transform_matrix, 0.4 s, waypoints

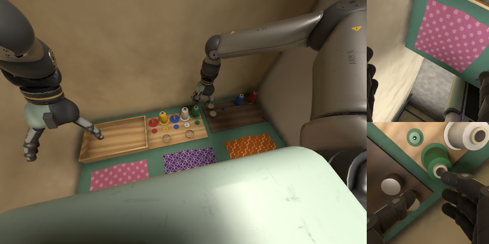R 536 -210 942, 3 2 -100, 65 76 4, 33, tips 0 -25 145, 23 25 147, 0 25 146, -23 25 147. L 314 288 1148, -31 29 -91, 25 -89 -37, 126, tips 0 76 145, 23 -74 147, 0 -74 147, -23 -74 147. Base. Head -12 60. Camera 118 -14 1490, 49 -10 -87, -21 -98 0
right matrix: -0.760 0.650 0.028 0.536 0.650 0.759 0.025 -0.210 -0.005 0.037 -0.999 0.942; gripper: 0.033; thumb: 0.000 -0.025 0.145; index: 0.023 0.025 0.147; middle: 0.000 0.025 0.146; ring: -0.023 0.025 0.147
left matrix: 0.919 0.249 -0.306 0.314 0.340 -0.894 0.293 0.288 -0.201 -0.373 -0.906 1.148; gripper: 0.126; thumb: 0.000 0.076 0.145; index: 0.023 -0.074 0.147; middle: 0.000 -0.074 0.147; ring: -0.023 -0.074 0.147
base: 0.000 0.000 0.000
head: -0.209 1.046

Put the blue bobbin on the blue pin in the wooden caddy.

right matrix: -0.969 0.247 0.012 0.540 0.248 0.969 0.011 -0.296 -0.009 0.014 -1.000 0.942; thumb: 0.000 -0.026 0.144; index: 0.023 0.025 0.146; ring: -0.023 0.024 0.146
left matrix: 0.919 0.249 -0.306 0.314 0.339 -0.894 0.293 0.288 -0.201 -0.373 -0.906 1.148
